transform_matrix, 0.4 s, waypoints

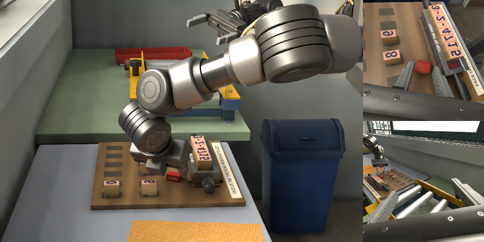R 515 -302 219, 67 73 -13, 73 -62 30, 110. L 573 242 27, -21 -67 -71, -95 30 0, 39. Base. Camera 515 1311 512, 4 -94 -33, -100 -5 2
right matrix: -0.136 0.728 0.672 0.515 0.292 -0.619 0.729 -0.302 0.947 0.296 -0.128 0.219; gripper: 0.110
left matrix: -0.211 -0.955 -0.210 0.573 -0.675 0.298 -0.675 0.242 0.707 -0.001 -0.708 0.027; gripper: 0.039
base: 0.000 0.000 0.000

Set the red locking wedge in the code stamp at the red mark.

right matrix: -0.137 0.728 0.672 0.515 0.292 -0.619 0.729 -0.301 0.947 0.296 -0.128 0.219
left matrix: -0.212 -0.955 -0.208 0.574 -0.676 0.297 -0.675 0.242 0.706 -0.002 -0.708 0.016; gripper: 0.026
